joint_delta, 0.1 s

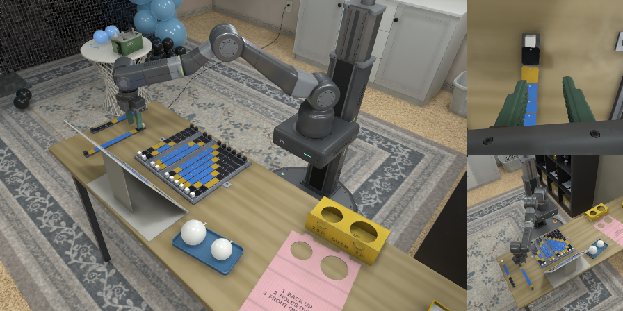R joints 35 67 32 0 81 136, 613 -471 57, 0 1 -100, -16 99 1, 38. Torso joints 337. Base. Camera 1175 572 841, -57 -52 -64, -69 72 2

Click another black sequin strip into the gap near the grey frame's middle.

R509518464500516558500 B500500500
